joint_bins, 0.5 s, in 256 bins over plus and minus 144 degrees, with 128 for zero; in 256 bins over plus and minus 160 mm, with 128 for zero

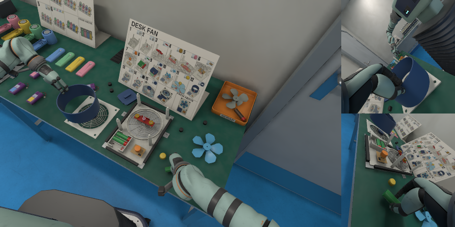R joints 16 90 -40 140 -162 50 -137, 350 -276 32, 0 0 -100, 93 38 0, 5, tips 13 27 104, 13 52 105, 6 37 55. L joints 63 50 -39 59 -98 113 54, 541 225 113, -8 -27 -96, 27 92 -28, 0, tips 13 -33 104, 18 -41 105, 3 -43 105. Torso joints 224. Base. Camera 127 -276 738, 54 7 -84, 19 -98 4

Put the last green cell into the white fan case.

151 119 124 128 126 161 132 0 128 128 128 128 128 128 128 129 127 128 128 128 128 128 128 128 0 128 128 128 128 128 128 128 128 128 128 128 128 128
